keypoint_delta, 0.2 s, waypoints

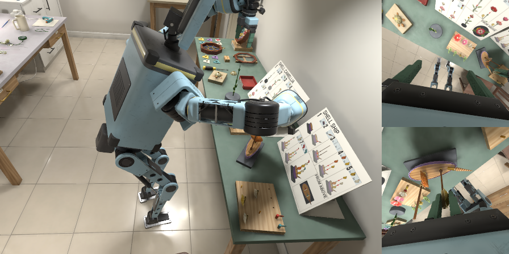R 362 709 790, -36 91 21, -52 0 -85, 17. L 300 447 1182, 0 100 0, 33 0 -94, 110. Base. Camera 890, 5 66 75, 100 -8 0

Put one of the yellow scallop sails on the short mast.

R502548498495499498500500506 L501499499499501501499500501 B500500500
